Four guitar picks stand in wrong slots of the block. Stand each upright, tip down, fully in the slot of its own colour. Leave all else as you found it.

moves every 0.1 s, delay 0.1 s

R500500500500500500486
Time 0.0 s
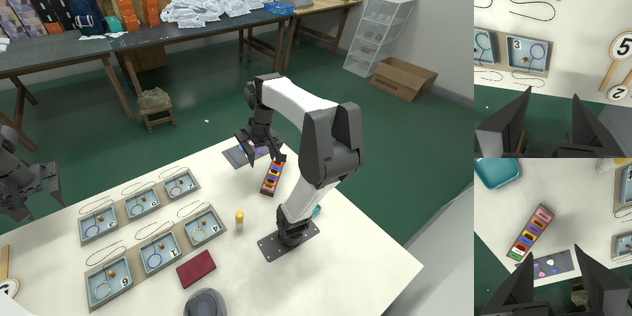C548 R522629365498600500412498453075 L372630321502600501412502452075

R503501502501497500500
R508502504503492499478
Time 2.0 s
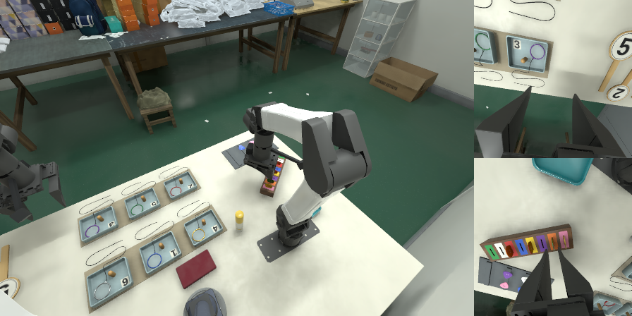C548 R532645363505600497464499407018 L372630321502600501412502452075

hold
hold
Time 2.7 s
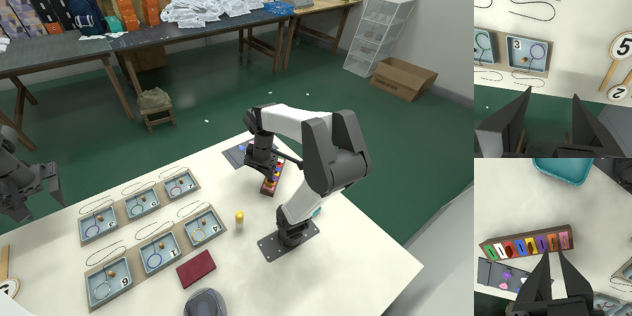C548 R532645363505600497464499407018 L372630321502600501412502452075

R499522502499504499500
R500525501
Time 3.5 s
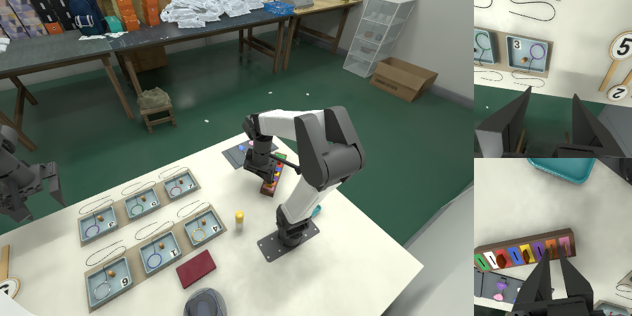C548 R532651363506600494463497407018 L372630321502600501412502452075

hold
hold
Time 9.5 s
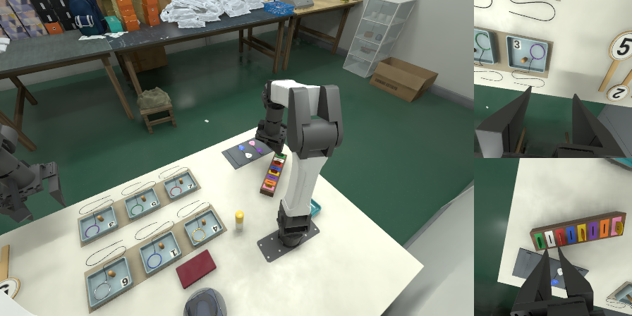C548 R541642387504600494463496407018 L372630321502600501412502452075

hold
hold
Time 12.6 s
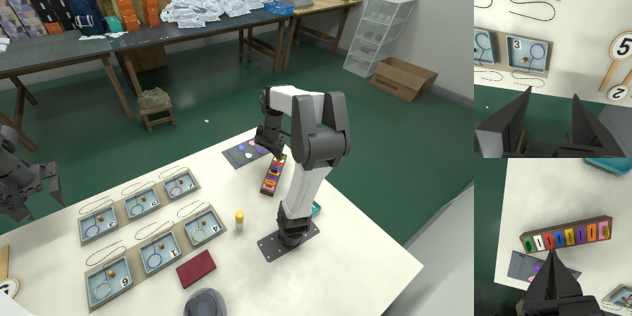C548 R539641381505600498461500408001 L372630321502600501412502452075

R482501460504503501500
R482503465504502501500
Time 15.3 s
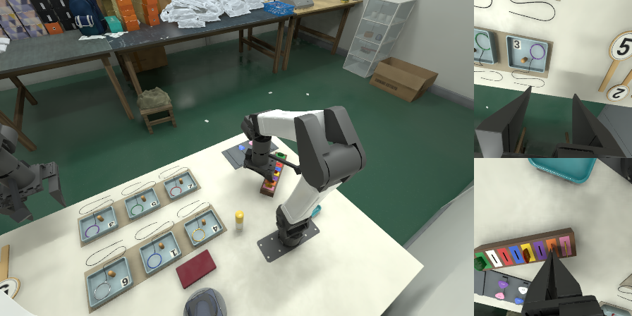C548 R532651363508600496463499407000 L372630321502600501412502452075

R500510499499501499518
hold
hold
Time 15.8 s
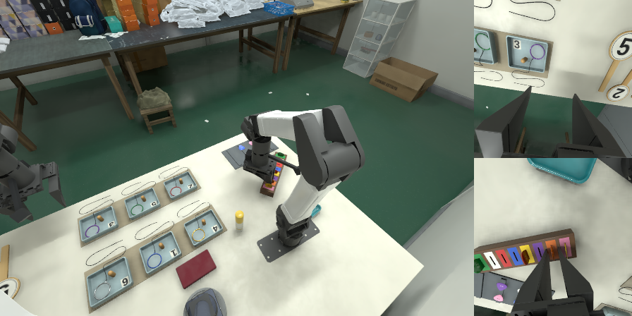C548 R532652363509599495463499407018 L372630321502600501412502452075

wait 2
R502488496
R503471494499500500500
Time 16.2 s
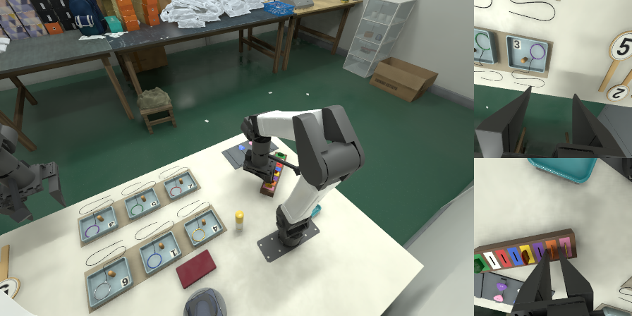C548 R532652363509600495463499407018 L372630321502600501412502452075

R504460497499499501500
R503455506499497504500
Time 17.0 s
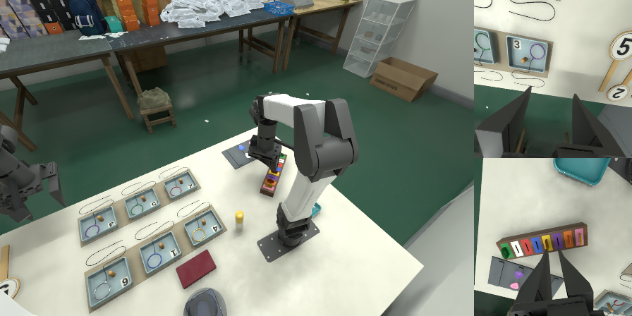C548 R536644371507599492463495407018 L372630321502600501412502452075

R498513508
R497509503500499502500
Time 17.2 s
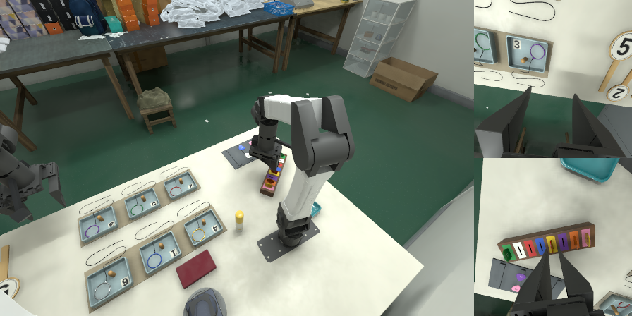C548 R537646374506600493463495407018 L372630321502600501412502452075

hold
R498508500
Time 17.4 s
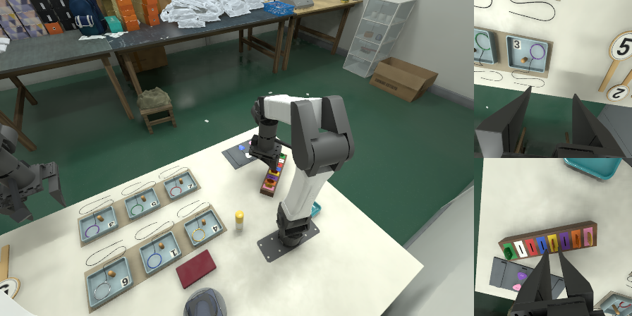C548 R536646374506600494463496407018 L372630321502600501412502452075

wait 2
R496512501500500501500
R494516502501501501500
R494521501
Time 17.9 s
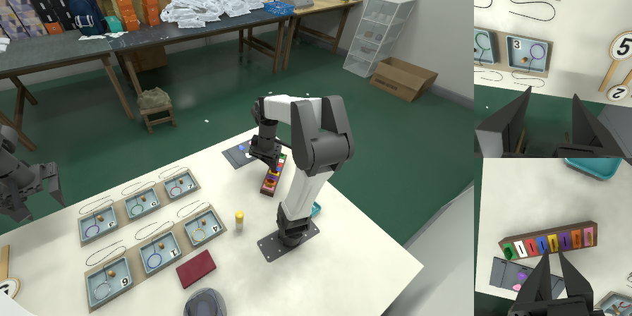C548 R536646374506600494463496407018 L372630321502600501412502452075

R495522499
R496520498
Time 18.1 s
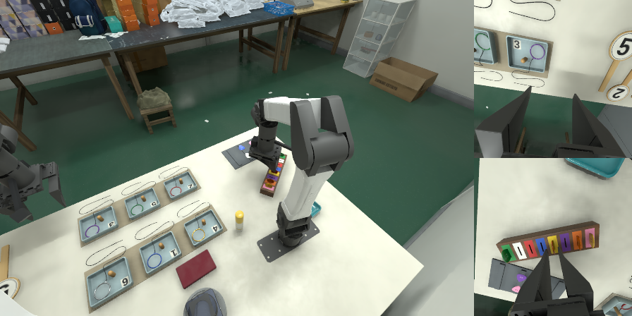C548 R536648374506600494463497407018 L372630321502600501412502452075

R496516497499501500500
R496511498
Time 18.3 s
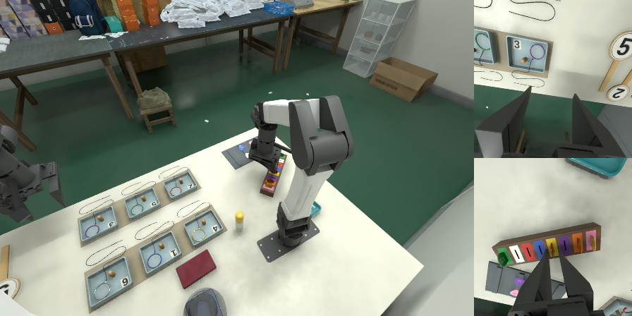C548 R536651373506600494463497407018 L372630321502600501412502452075

R496509499
hold
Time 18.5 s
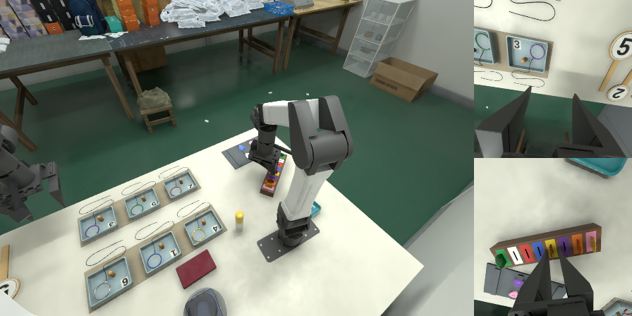C548 R536651373506600494463496407018 L372630321502600501412502452075

R497507499499501501482
hold
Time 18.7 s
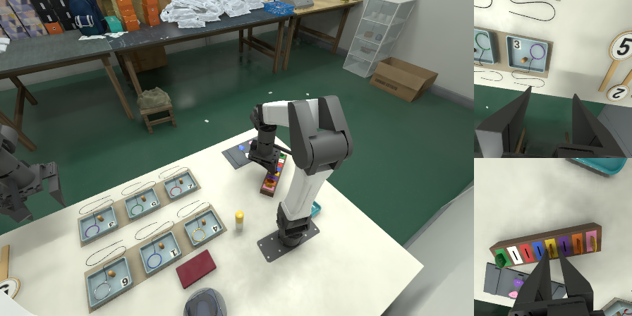C548 R536651373506600494463497407018 L372630321502600501412502452075

hold
R498507498
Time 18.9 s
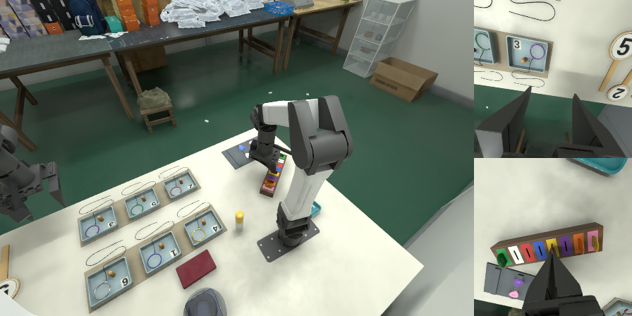C548 R536651373506600494463497407001 L372630321502600501412502452075

hold
hold
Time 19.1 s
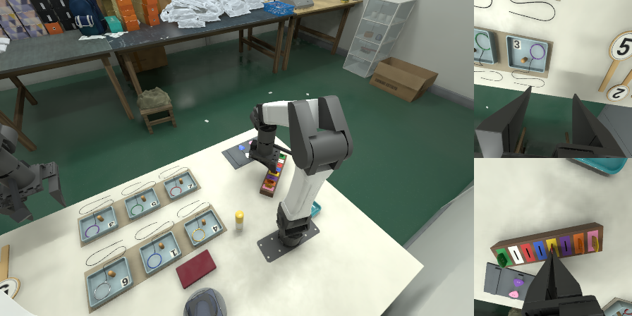C548 R536651373506600494463497407000 L372630321502600501412502452075

R499496498504500502500
R500486499507500503500
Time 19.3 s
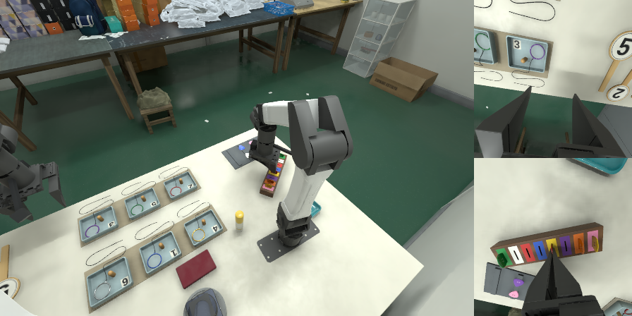C548 R536651373506600494463497407000 L372630321502600501412502452075

R504476500504499502500
R508470503499498501500
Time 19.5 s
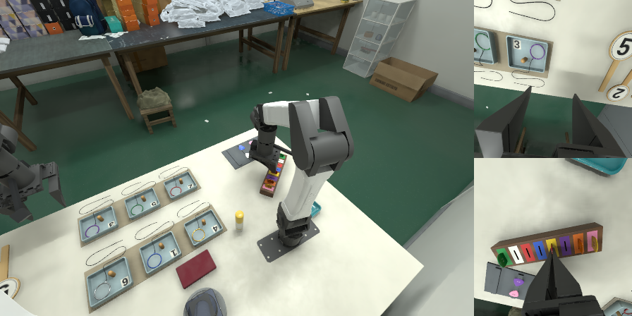C548 R536650373505600496463498407000 L372630321502600501412502452075

R511476514496497500500
R512485528496497500500
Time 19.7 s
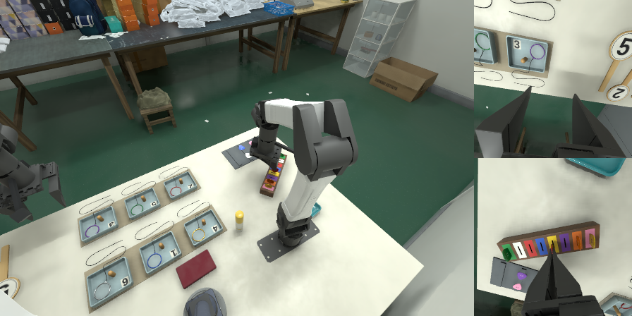C548 R537646374505600498463500407000 L372630321502600501412502452075

R511500536499497501500
R509513537500498501500
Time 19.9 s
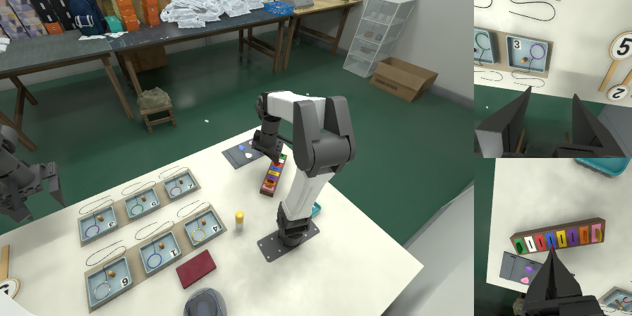C548 R538643379504600498463500407000 L372630321502600501412502452075

R507518524500499501500
R504519513499500501500
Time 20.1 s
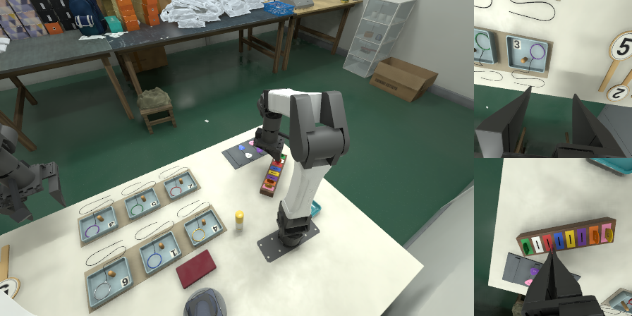C548 R540645382505600496463498407000 L372630321502600501412502452075

R501514507
R500510504
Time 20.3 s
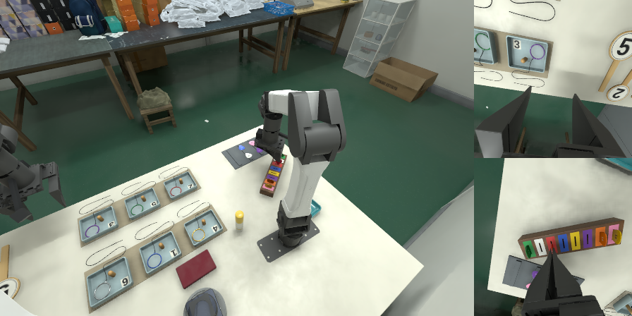C548 R541647384505600495463498407000 L372630321502600501412502452075

hold
hold
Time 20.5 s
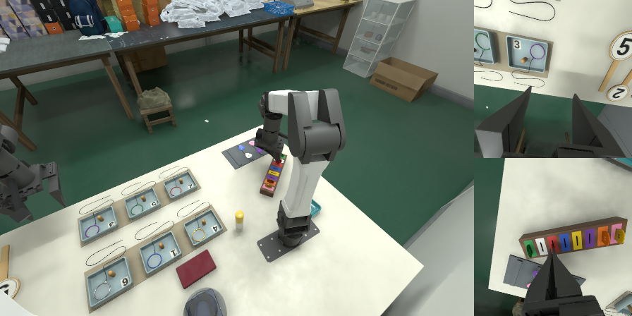C548 R540648384505600496463498407000 L372630321502600501412502452075

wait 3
R498508499498500502500
R495508498497500503500
hold
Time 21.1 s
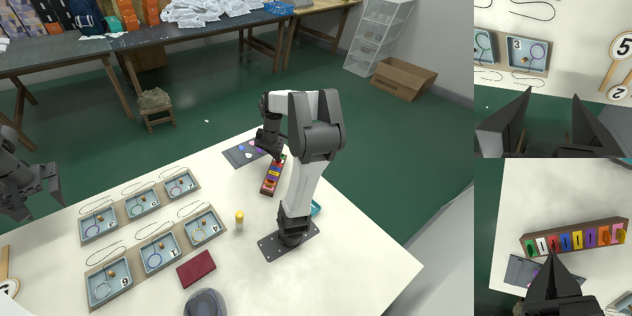C548 R540648385505600497463499407000 L372630321502600501412502452075

R496509498
R497509498496500502500
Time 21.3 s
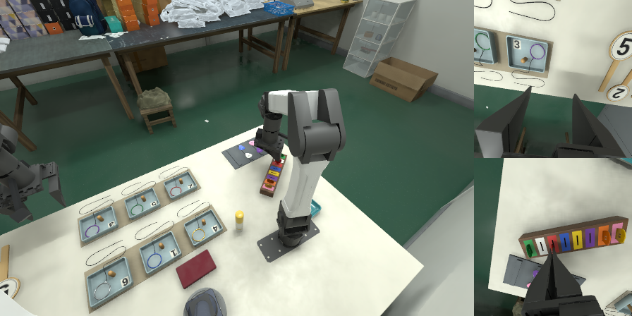C548 R540648384504600496463498407000 L372630321502600501412502452075

R498511498
R500515499497501501500
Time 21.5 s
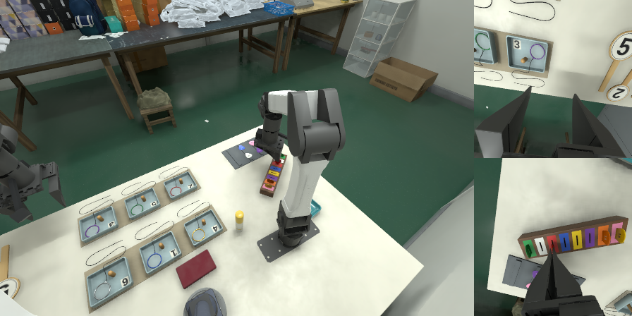C548 R540648384504600495463497407000 L372630321502600501412502452075

R502519501499501501500
R502519500
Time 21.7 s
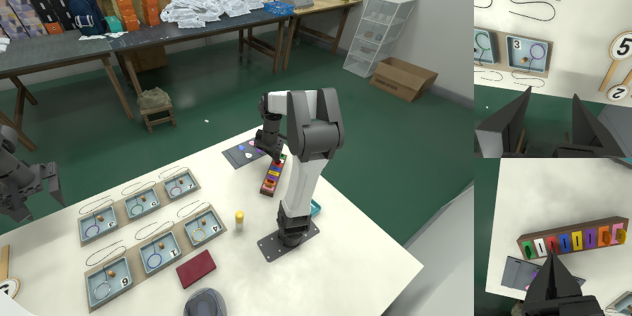C548 R540649384504600494463496407000 L372630321502600501412502452075

R502519498499501501500
hold
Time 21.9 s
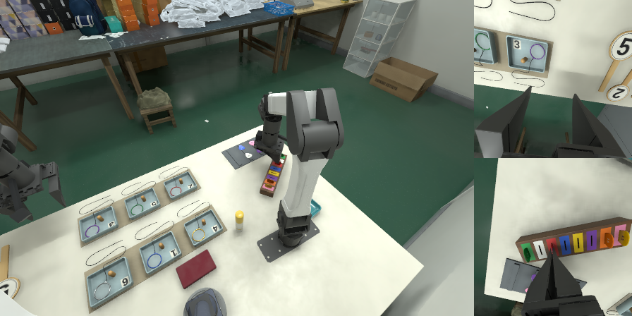C548 R540651384504600494462496407000 L372630321502600501412502452075

hold
hold
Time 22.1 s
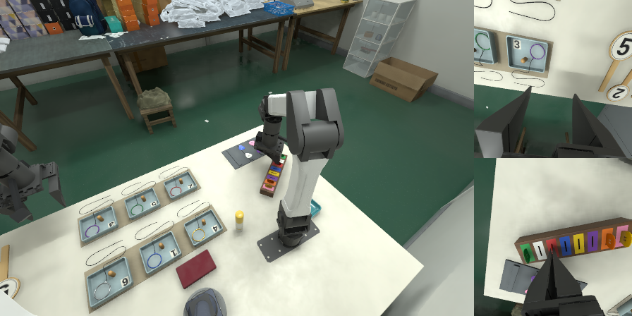C548 R540651384504600495462496408000 L372630321502600501412502452075

R501511499498501501518
hold
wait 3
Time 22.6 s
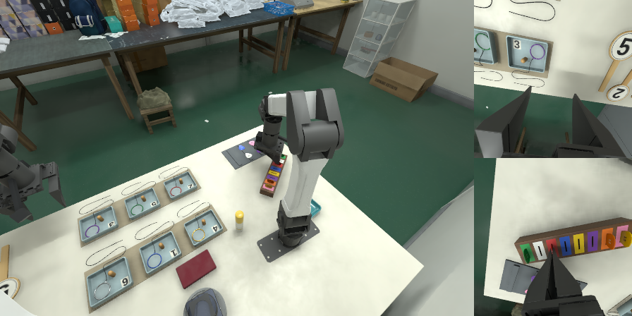C548 R540652384504600495462496408007 L372630321502600501412502452075

hold
hold
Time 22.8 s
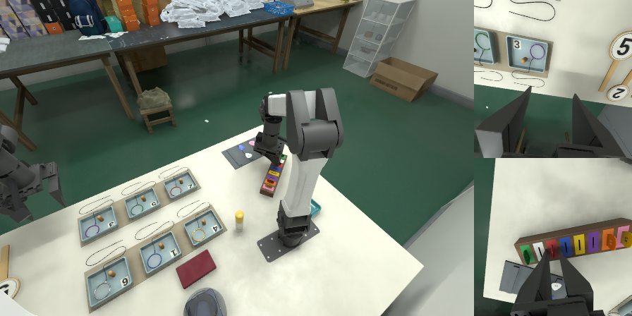C548 R541652384504600494462496408018 L372630321502600501412502452075

hold
R501489495
R501472491
R498459488
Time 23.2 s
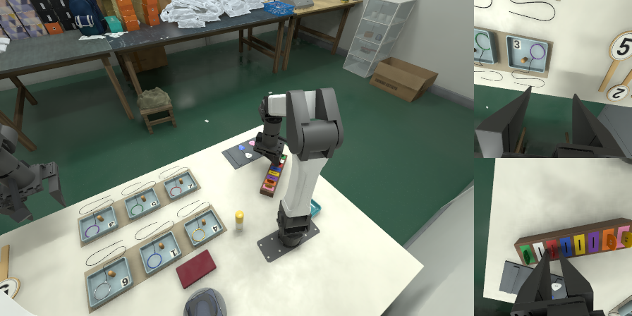C548 R541652384504600494462496408018 L372630321502600501412502452075

R494452487501502501500
R489460477502503500500
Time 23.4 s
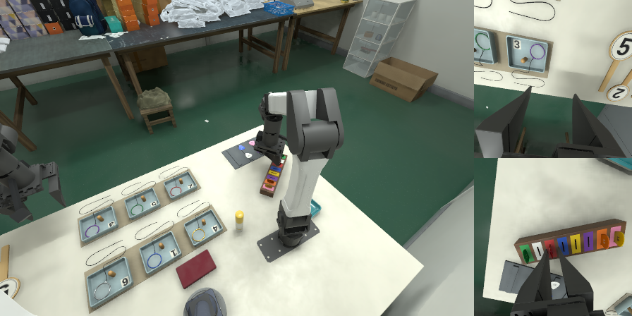C548 R541648383504600492462494408018 L372630321502600501412502452075

R486477462500505500500
R482491447498505499500
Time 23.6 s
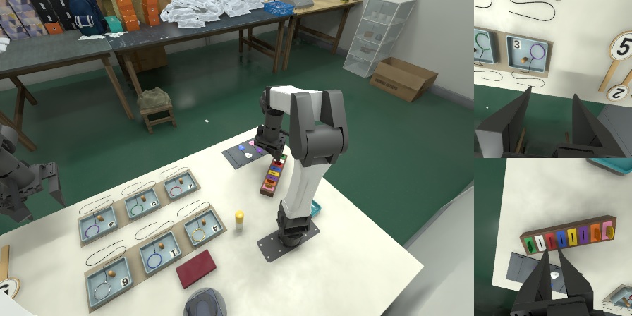C548 R539642382503600496461498408018 L372630321502600501412502452075

R481501438498505499500
R482503435
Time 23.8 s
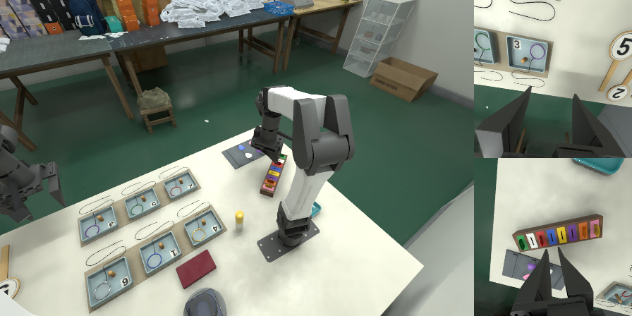C548 R536641376504600497461498408018 L372630321502600501412502452075

R482501441498504499500
R482504457501503500500
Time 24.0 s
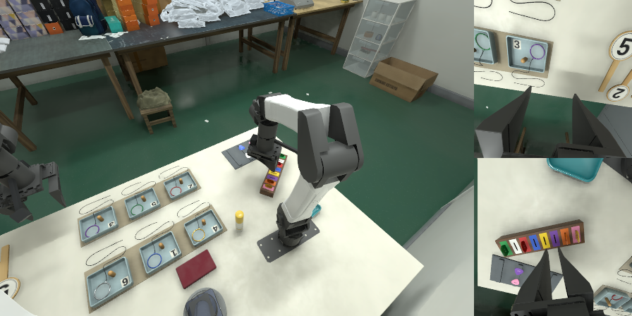C548 R533642367504600496461498408018 L372630321502600501412502452075

R483510472503502501500
R488513483502501501500
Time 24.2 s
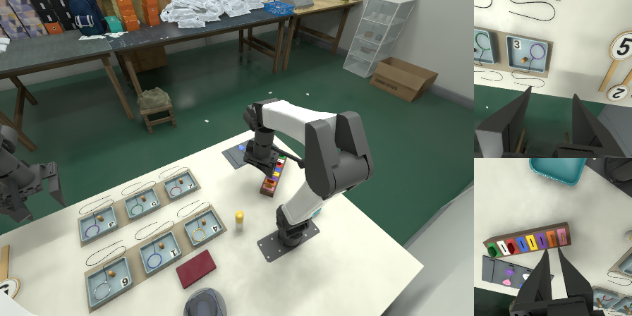C548 R531642361504600497462498408018 L372630321502600501412502452075

R493513491502501501500
R495509498
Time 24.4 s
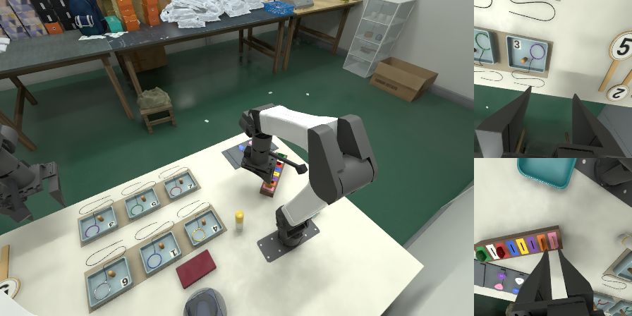C548 R530644357505600495462497407018 L372630321502600501412502452075

R496505502503501502500
hold
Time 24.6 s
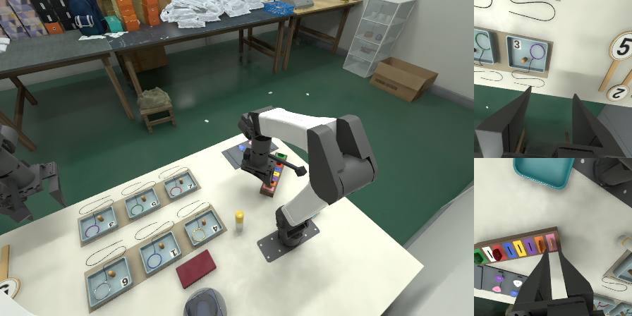C548 R529645357505600495462498408018 L372630321502600501412502452075

R497502502
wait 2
R498509503501501501500
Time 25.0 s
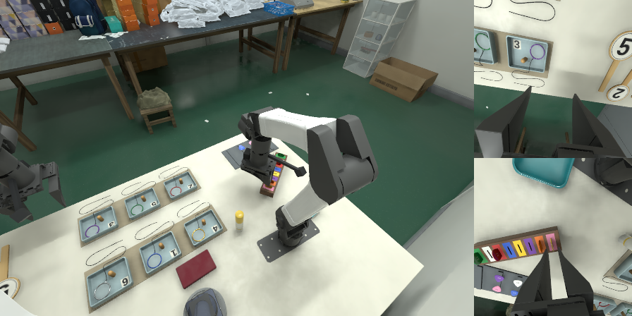C548 R529646357505600496462498408018 L372630321502600501412502452075

R500516504500503501500
R500521504
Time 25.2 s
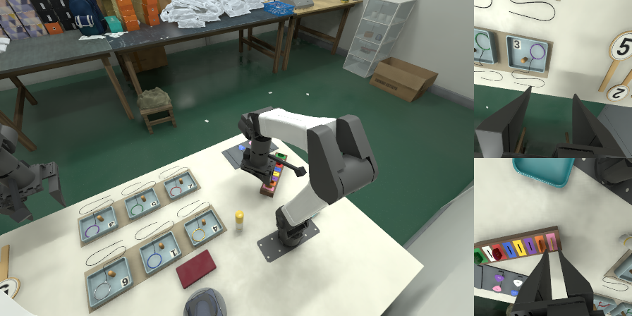C548 R529646357505600496462498408018 L372630321502600501412502452075

R500524503499503500500
R500521501499502500500
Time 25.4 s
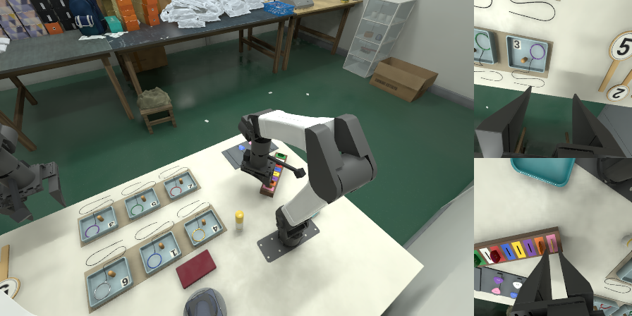C548 R530648358505600496461498408018 L372630321502600501412502452075

R500515500499502500500
R500510500
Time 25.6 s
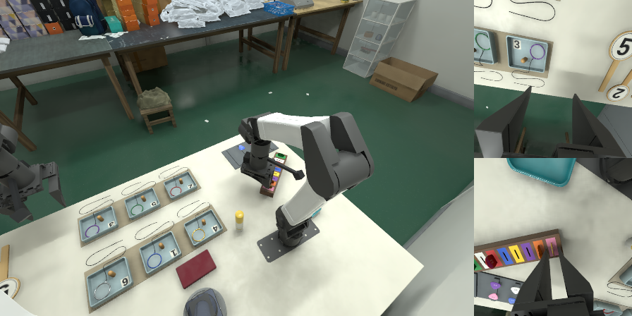C548 R530651357505600495461497408018 L372630321502600501412502452075

hold
hold
